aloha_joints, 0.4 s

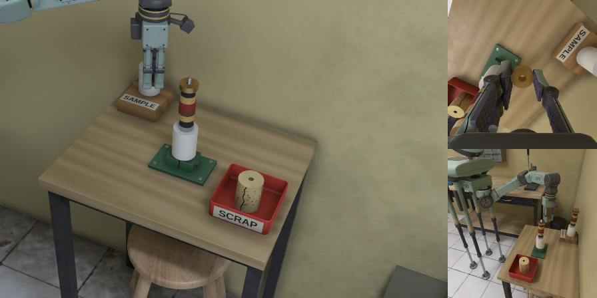R joints -49 115 84 82 66 98 6, 772 38 205, 0 0 -100, 67 74 0, 30. Torso joints 561. Camera -56 -686 920, 66 41 -64, 59 -80 10
[-0.850, 2.002, 1.471, 1.432, 1.156, 1.718, 0.100, 0.25, 0.561]

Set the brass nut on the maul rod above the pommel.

[-0.753, 2.053, 1.423, 1.328, 1.125, 1.811, -0.448, 0.00, 0.561]
